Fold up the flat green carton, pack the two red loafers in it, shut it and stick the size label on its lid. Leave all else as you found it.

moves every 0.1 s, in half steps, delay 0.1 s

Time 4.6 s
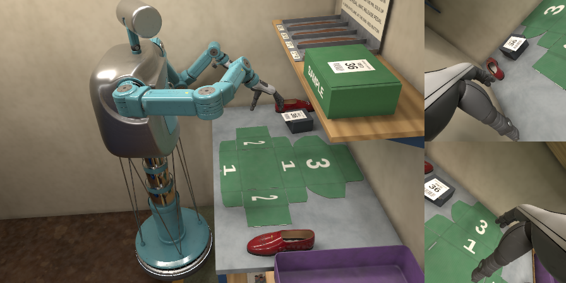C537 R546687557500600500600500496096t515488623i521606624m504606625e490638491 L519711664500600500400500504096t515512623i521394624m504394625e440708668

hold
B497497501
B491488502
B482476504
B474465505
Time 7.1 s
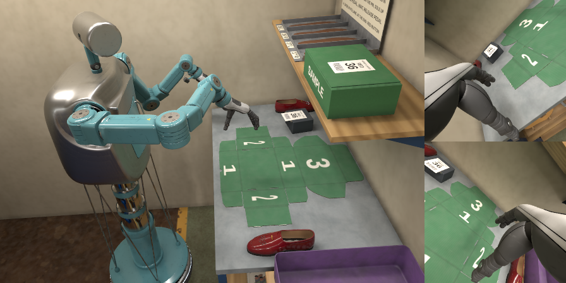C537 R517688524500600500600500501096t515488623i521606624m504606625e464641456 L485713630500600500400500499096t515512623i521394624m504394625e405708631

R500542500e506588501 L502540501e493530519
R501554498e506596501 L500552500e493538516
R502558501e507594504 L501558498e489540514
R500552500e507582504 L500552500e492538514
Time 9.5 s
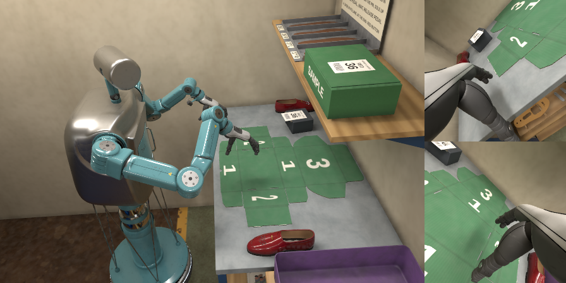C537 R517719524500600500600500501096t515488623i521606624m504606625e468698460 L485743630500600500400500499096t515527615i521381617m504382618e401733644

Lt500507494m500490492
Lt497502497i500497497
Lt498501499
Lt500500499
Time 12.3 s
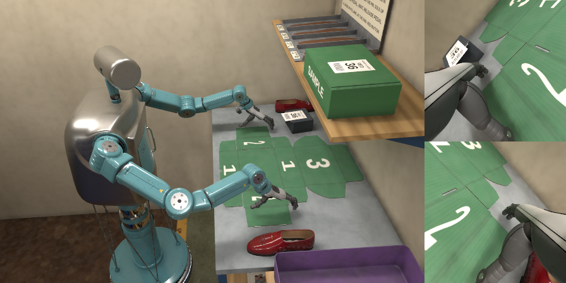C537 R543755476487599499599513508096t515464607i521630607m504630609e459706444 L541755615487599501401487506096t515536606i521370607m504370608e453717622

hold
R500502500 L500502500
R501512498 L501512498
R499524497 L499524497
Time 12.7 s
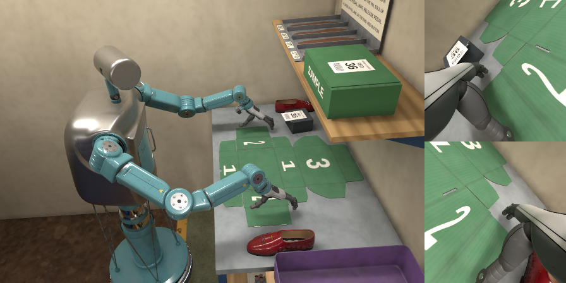C537 R543755476488599499599512508096t515464607i521630607m504630609e459706443 L541755615488599501401488506096t515536606i521370607m504370608e453717622

R498530499 L499530497
R497530498 L498530496
R488518497 L488520497
R475508499t500500499e486504477 L475510499
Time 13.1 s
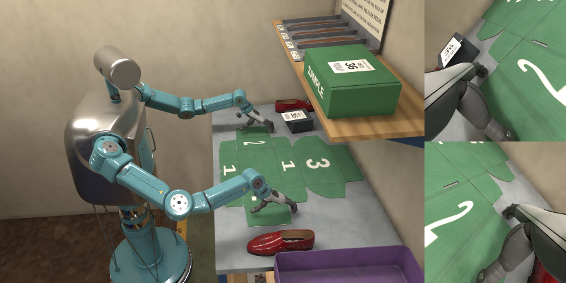C537 R542760476488599499599512508096t515464607i521630607m504632607e458708443 L540760615489599501401489506096t515536606i521370607m503368607e451720622

R459506499 L459506499
R444504500 L444504500m501504502
R437504500m500497502 L437504500
R437504500m500496502 L436504499m501505503
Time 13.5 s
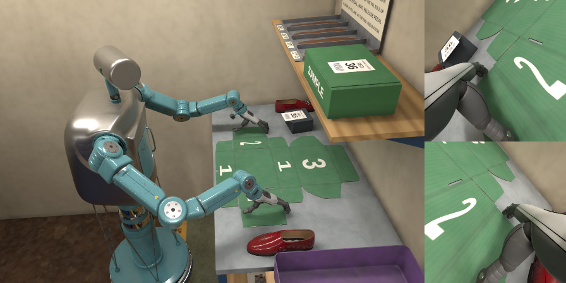C537 R532760476489599499599511508096t515464606i521630607m504633607e451710435 L531761615489599501401489506096t515536606i521370607m504368607e443726626

R438504498i500499500 L437504500
R437504497 L437504500
R436504499m501496502 L437504500i500501501m500504503
R437504500m501496503 L436504499
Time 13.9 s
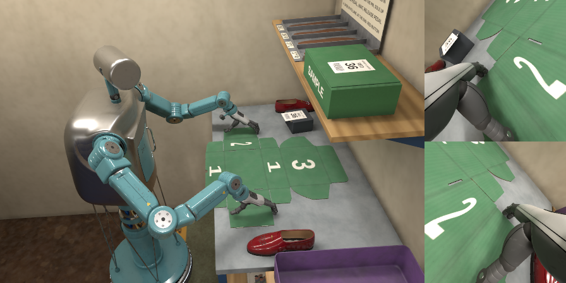C537 R521760475489599499599511508096t515464606i521630606m504632607e446711429 L520760614490599501401490506096t515536606i521370606m505369607e435730630

R437504500i500499501 L436504499m499504503
R437504500 L437506500m499505503
R436504499m500496502e469492470 L437506500
R436504499m500495502e469490470 L436506499m500505502
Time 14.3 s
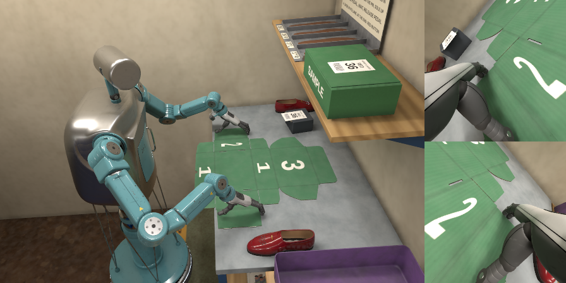C537 R509760475490599499599510508096t515464606i521630607m505631608e438712423 L508760614490600501401490506096t515536606i521370607m504369608e424734634

R436506499e469490474 L434506501
R443504499i500499501 L440504499i500502501e455508508
R466498498 L464498502
R491490499i500499501 L492492502
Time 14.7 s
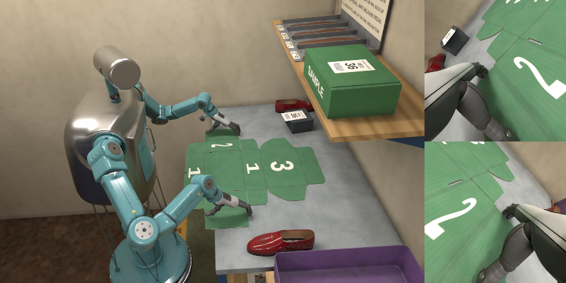C537 R497760475489599499599511508096t515464606i521630607m505630608e432710417 L496760614490599501401490506096t515536606i521371607m504370608e414736637

Rm499498502 L504492505
Ri500500499m499501500 Li500499499m500499500
R500498500i500501499m500503498 Lm500497498
Rm500503498 Lm500497498
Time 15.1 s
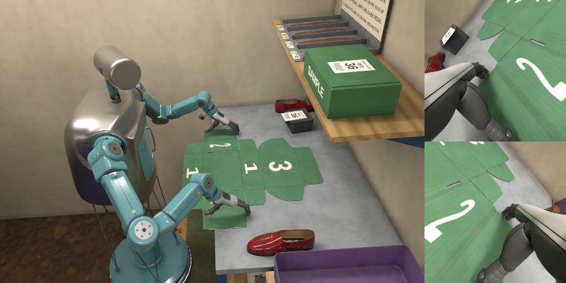C537 R497759475488599499599512508096t515464606i521629607m504628610e432709417 L496759615488599500401488506096t515536606i521371607m504373610e414735637

Lm500498499
hold
R503498499501498498500t500503503i500497503m500498503 L501498494500502500500m500499500
R517482503505490491500t500508508i500491508m500492508 L504488463498514496500
R534466506511480486500t500512510i500488510m500488510 L508478428492526493500
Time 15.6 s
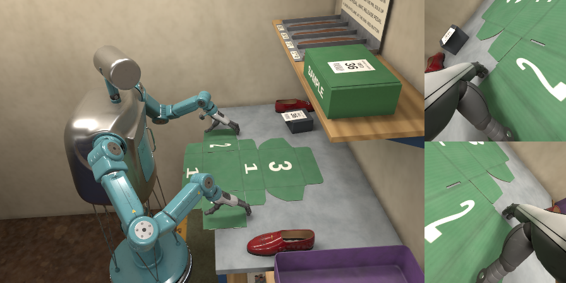C537 R498758475489599499599511510096t515465607i521628608m504629610e432708416 L496759614488599501401488507096t515536606i521371607m504370608e415735637

R552462510514474480500t500510508i500487510m500487510 L506482404492532490500
R566468514515474479500t500508505i500486509m500487508 L505492394493534491500
R573474518517474480500t500505503i500487508m500487507 L499500388496534491500
R577476523517474480500t500504502i500493504m500494503 L498500387496534491500
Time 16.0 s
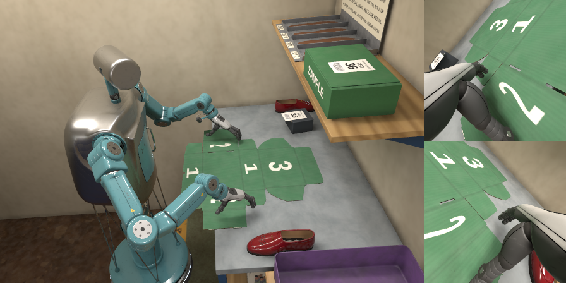C537 R508752478500600507597498525096t515476617i521615620m504615621e433707416 L497756596493600498404494527096t515536606i521371607m504370608e419737632

R575480526515476479500t500504502i500495502m500495502 L493498386496532491500
R573484530515476479500t500506503i500498501 L490496387495532492500
R567488528516476477500t500504502m500499500 L485496389497530493500
R560494529514476476500t500505501i500494502m500496501 L482496389499530495500
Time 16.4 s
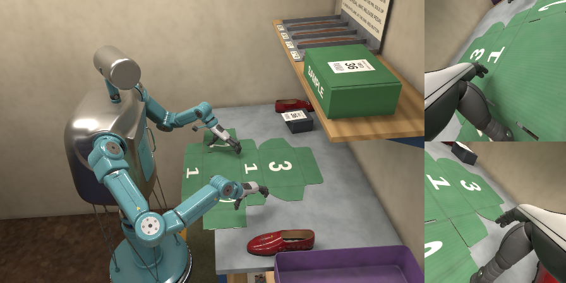C537 R524748483512597519589481541096t515482620i521606624m504607625e439708421 L496755573499600497413501549096t515536606i521371607m504370608e424740624

R546504528513476475500t500499500i500499500m500500501 L478496389500528496500
R537510524512478477500t500504502i500499501m500499501 L476498392502524497500
R521510512507488484500t500511503i500495501m500497500 L476504407503518499500
R507504504502496492500t500501501i500502500m500501500 L479512425503512502500
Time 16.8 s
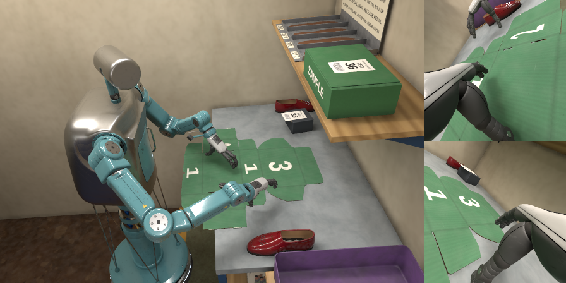C537 R535747490523592532576463553096t515485622i521604625m504606626e443711427 L492755550502600498425503566096t515536606i521371607m504370608e429741613

Rt500499500m500501500 L489510456503506502500
Rm500502500
hold
hold
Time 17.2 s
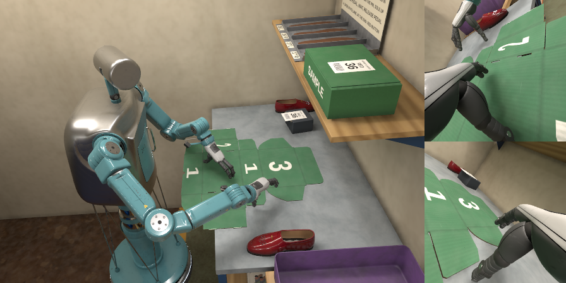C537 R536748490526591533574459554096t515488623i521603625m504606626e443712427 L489756539501600500428501570096t515536606i521371607m504370608e431741606

hold
R499508502 L498524499
R500518504 L498544499
R499522506 L498546499
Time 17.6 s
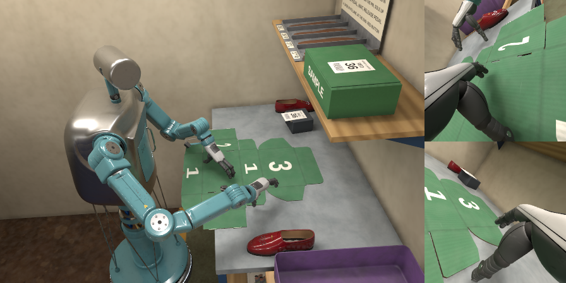C537 R536748490526591533574459554096t515488623i521604625m504606626e443712427 L489758539501600500428501570096t515536606i521371607m504370608e431742606

R500520504 L502532501
R501512503 L499522502500500496500
L499518502501500491500
L498516503501500487500t500499502
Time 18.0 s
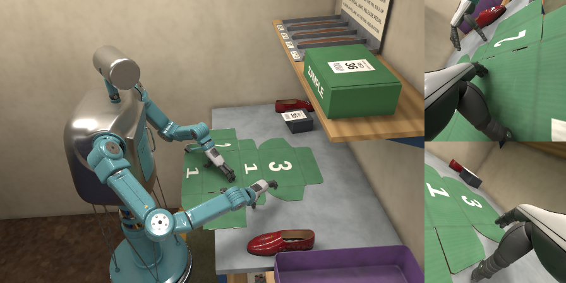C537 R535752491526591533574459554096t515488623i521604625m504606626e443714429 L489763539503600499428503570096t515537605i521371607m504369607e428743607

L498516503500502484500t500498502m500502502
L499516502499502483500t500498503m500502502
L499516502499500483500
R502502501 L498516503499500483500m501502502
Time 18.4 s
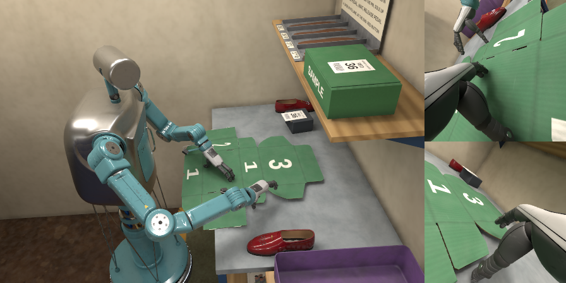C537 R536752491526591533574459554096t515488623i521604625m504606626e443714429 L489762539514599500429510570096t515538605i521370607m504369607e424744608

L499516502499500483500
R502502508 Lt500497503
R502500515 L501518503m501503502
R502500520
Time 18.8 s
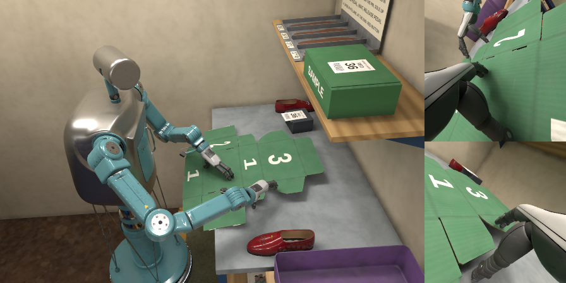C537 R536752492526591533574459554096t515488623i521604625m504606626e443714429 L489762539522598501430515570096t515537605i521370607m504369608e422745609

R502500520 Lt500497504
R501498514 L502520504497502505500
R501494510 L503522502496502514500t501496504
R502492508t502501501 L503522502498502520500t501496504m501504503
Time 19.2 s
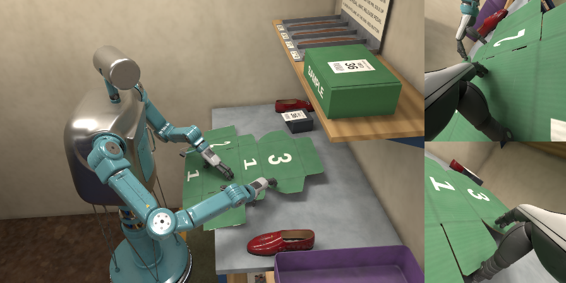C537 R536752495526591533574459554096t513487622i521604625m504606626e444714430 L489762539519598501430513570096t515537605i521370607m504368607e424744609

R502492508t503502501e505490499 L503524502498500520500m502504503
R500492507t504502501e505490496 L502524504496500519500
R500488507t505503501e504494498 L501522503497500517500t500496505
R502478515 L499522502497502512500m501505503
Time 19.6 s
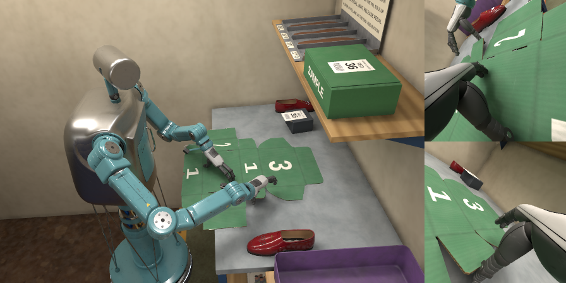C537 R536750496526591533574459554096t513487623i521604625m504606626e445713430 L489762539506600500428504570096t515537605i521370607m504369608e427743607

R503464527 Lt500496504
R501458538
R501460545
R502466555
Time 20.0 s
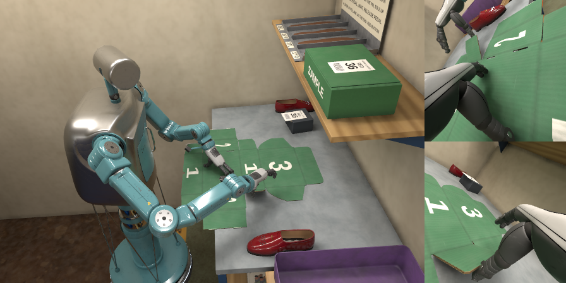C537 R535742502526591533574459554096t515489623i521604625m504606626e448711432 L489762539501600499428502570096t516537606i521370607m504369607e429742607

R501476561t503500500 Lt499495504m501506504
R501486566
R502496567
R502510567
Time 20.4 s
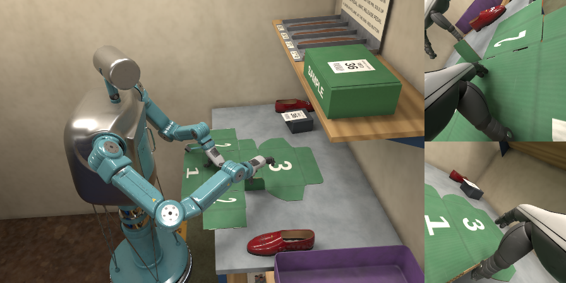C537 R535738513526591533574460554096t516489623i521604625m504606626e452712437 L489762539501600499428502570096t515537606i521370607m504369607e429742607

R503524562t501500500 Lm501507504
R501536554t501501500
R501544545t501502500 Lm501507505
R500548535t501503500
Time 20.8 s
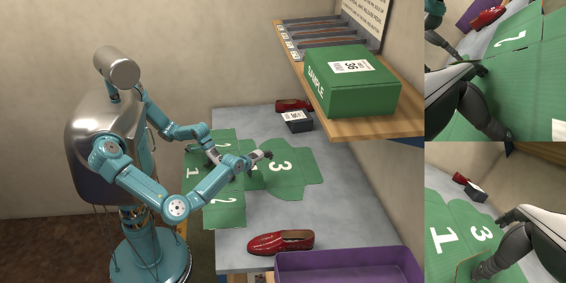C537 R535742526526591533574460554096t516488623i521604625m504606626e454716447 L489762539502600499428502570096t515537605i521370607m504369607e428742607

R501546526t501504501
R502530513t502503501
Lm501508505
R503504499t500502500 Lt499495504
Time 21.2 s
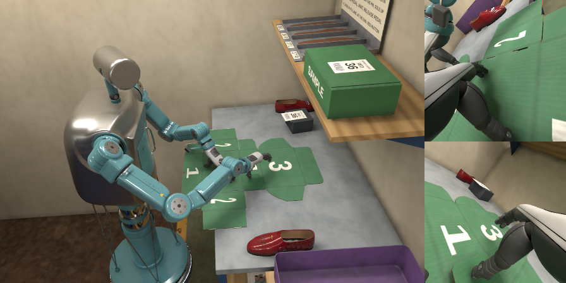C537 R535750532526591533574460554096t517491623i521604625m504606626e454720452 L489762539502600498428502570096t515537605i521370607m504369608e428742607

Rt499501500
Rt498501500
R503500499
R504498498t498500500
R504490493 Lm501508505
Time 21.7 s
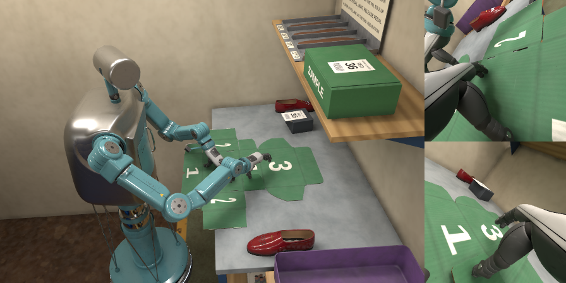C537 R535750532526591533574460554096t517493623i521604625m504606626e454720452 L489762539502600498428502570096t515537605i521370607m504369608e428743607

R503468479t498500499
R502444462 Lm501509505
R502440445
R503454432t500497501
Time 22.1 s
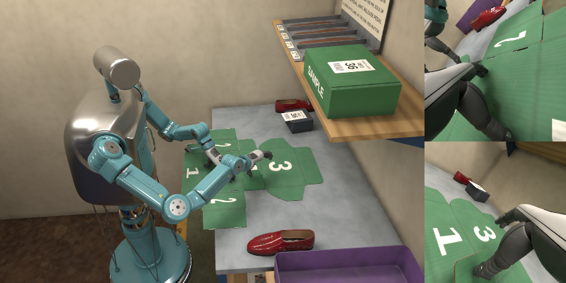C537 R535741526526591533574459554096t515493623i521604625m504606626e454717448 L489762539502600498428502570096t515537605i521370607m504369608e428743607

R502472422t500496501e486468441
R504486423t500496500
R503496448
Lt499494505m502509505
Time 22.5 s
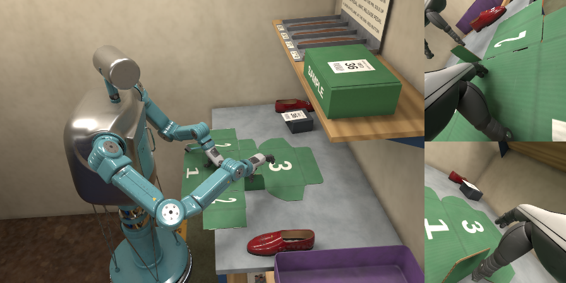C537 R535736511526591533574459554096t515489623i521604625m504606626e452711437 L489762539502600498428503570096t515537605i521370607m504369608e428742607

hold
hold
hold
R503502499
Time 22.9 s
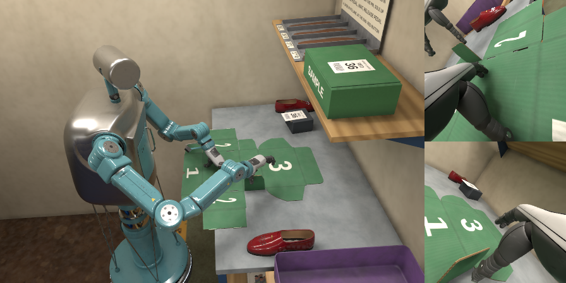C537 R535736510526591533574459554096t515488623i521604625m504606626e451711435 L489762539502600498428503570096t515537605i521370607m504369608e428742607

R503500499 Lm502510505
R503492499e498498503 L498512503e499490509
R502476501e494488510 L498496503e499474509
R500460500e492476514 L499476502502500501500m501510505e497458505
R497446501e491466515 L497456501m500506503e499450502
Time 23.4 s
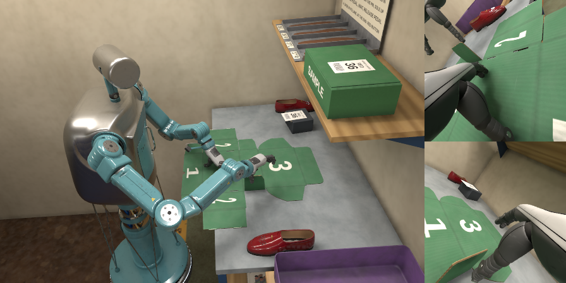C537 R536732510526591533574459554096t515488623i521604625m504606626e450708437 L489761539501600499428501570096t515533609i521370607m506376611e428738608

R498446499e492462514 L500446500t500503498m499496498e502448501
R500456500e492462514 L500454500t501504497m499492496e500450500
R502460501e493464512 L500458500t501504497m499492496e497452501
R500462500e493464512 L500460500e497452501
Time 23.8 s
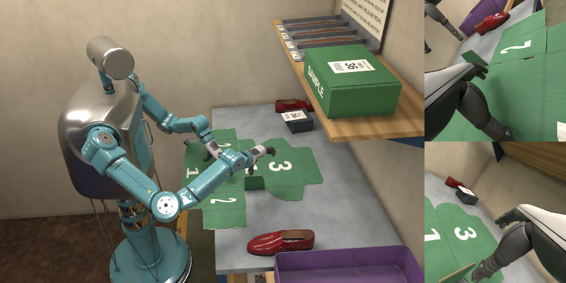C537 R535722510526591533574459554096t515488623i521604625m504606626e449702439 L489752539501600499428501570096t514534608i521370607m505374611e428730608

R500460500e493464512 L500458500e497452501
R502462501e494466515 L500462500t500501499e497452501
R503472499e491470515 L500472500e495454501
Re492486514 L500486500e495470501
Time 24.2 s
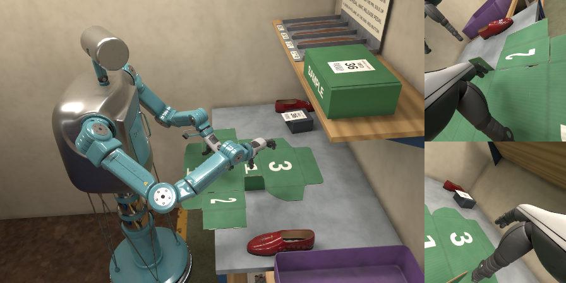C537 R536714510526591533574459554096t515488623i521604625m504606626e448694442 L489743539501600499428501570096t515536607i521370607m505370608e428720608

L500498500
hold
hold
hold
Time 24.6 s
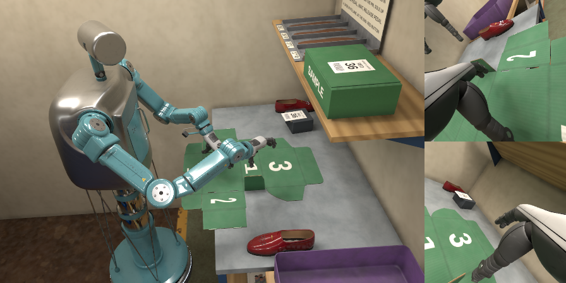C537 R536713510526591533574460554096t515488623i521604625m504606626e446693443 L489742539501600499428501570096t515536606i521370607m504370608e427716608

hold
R460506502496508495500 L504502505500508500500
R418514505492516490500 L508506510500518500500
R395520505491518488500 L514512515500520500500
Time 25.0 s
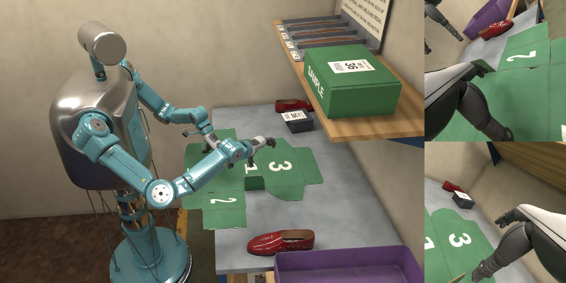C537 R533713510527591531575459553096t515488623i521604625m504606626e445694442 L490742539501600499430501571096t515536606i521370607m504370608e427716609

R394520502495516488500 L518516520501520498500
R397524501499512490500 L524524526501520498500
R398526500499510490500 L527526530501520498500
R398530500501508491500 L527526532500520500500
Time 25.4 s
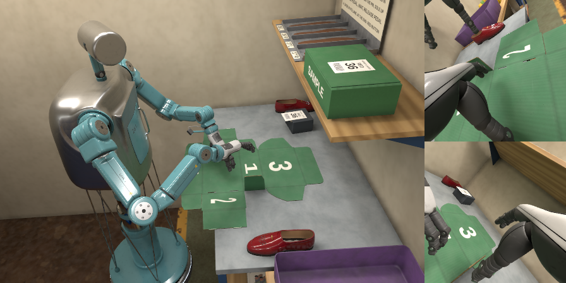C537 R512717511538589524577455545096t515488623i521604625m504606626e428705436 L493745543502600500441501581096t515536606i521370607m504370608e430713613

R399534498501506491500 L526526534500520500500
R399538498503504490500 L526526534500520500500
R402540497504502489500 L526526534500520500500
R402544497506502490500 L524524533500520500500
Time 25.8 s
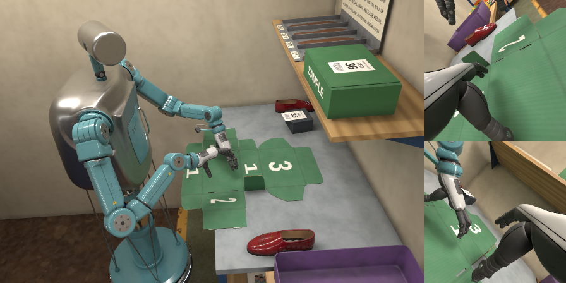C537 R488725510547585524575448541096t515488623i521604625m504606626e400714433 L499752551501600500455501589096t515536606i521370607m504370608e434709617

R402546497507502488500 L523524532500520500500
R403550498508500486500 L519526527502520501500
R407554500509500485500 L514528520501518503500
R409560500512500484500 L507530511499514502500
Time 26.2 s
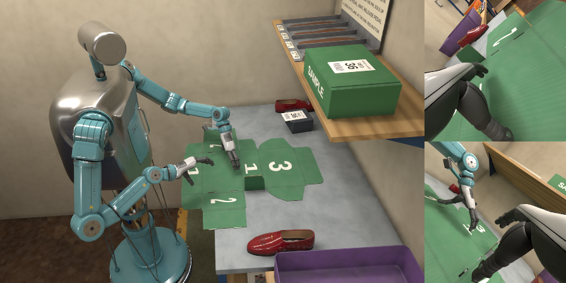C537 R471733510554580527571440537096t515488623i521604625m504606626e377714435 L503756557501600500467501594096t515536606i521370607m504370608e437707617

R412566503513498482500 L503528507
R419570508516494477500 L501522503500502500500
R432570513516494472500 L500518500
R455560520517492471500 L501516498
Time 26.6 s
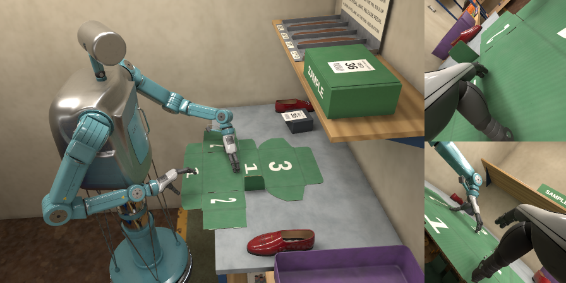C537 R453746511563569535561427532096t515488623i521604625m504606626e348709455 L504762559500600499473501596096t515536606i521370607m504370608e438707615

R480546525518492469500e520526556 L500520500
R508532530518492469500 L500524500m499501501
R524522533515494471500 L497528501
R538508534507496484500 L497528501
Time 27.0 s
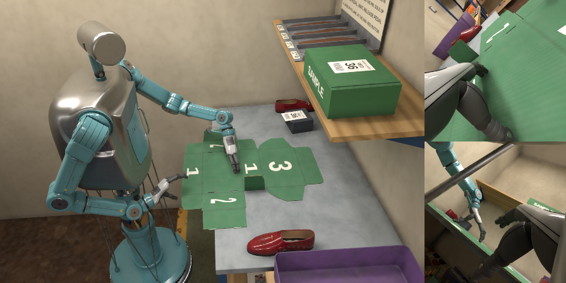C537 R449756517576545547539411523096t515488623i521604625m504606626e352715472 L505763558501600498473502596096t516537605i521370607m505368606e438707614

R541496529 Lt499498502m498503503
R531482518499498502500
R516470507498498503500 Lt498498503m498505504
R511462502497500505500
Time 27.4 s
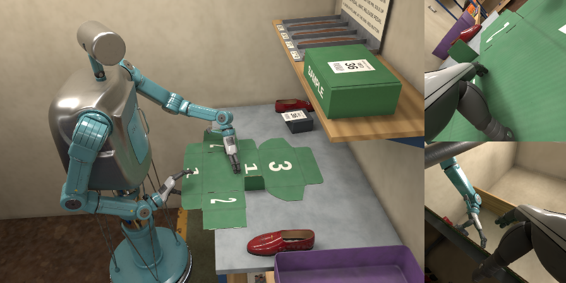C537 R455754522577541549534409522096t515488623i521604625m504606626e355718473 L505763558501600499473502596096t516538604i521370607m504367606e438707614

R512456503495502509500 Lt498497504i500500501m499506505
R521450503493504512500 Lm499507506
R530446504492504514500 Lt497497504
R541448506490508517500t500504502 Lt497496504m500508506
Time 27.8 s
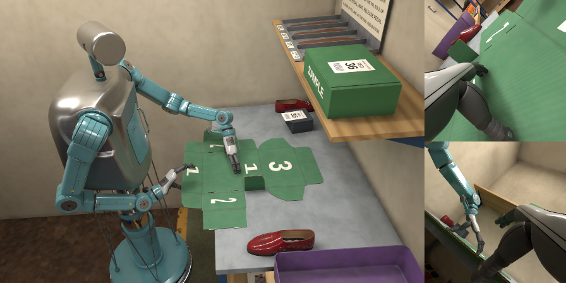C537 R458745522574549546541413526096t515484622i521604625m504606626e353716469 L505763558501600499473502596096t517538605i521370607m504367606e438707614

R553450506489512519500t500506502 Lm500509505
R562456505490518520500t501508503 Lt496496503m500509505
R570464504490522520500t501509504 Lt496496504m500510506
R575476503491524518500t501509503
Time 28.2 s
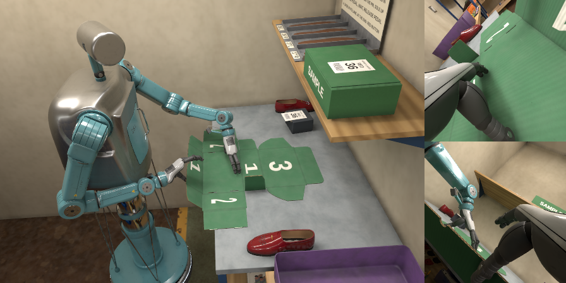C537 R468736523571562535555421527096t515485622i521604625m504606626e360719464 L505763558501600498473502596096t516537605i521370607m503367607e438707614

R576486501493524516500 Lt496495505m500511506
R577496499494524515500t501508503
R577506499496522514500 Lm501512506
R570516500497518512500t500509503e557514545 L495528504
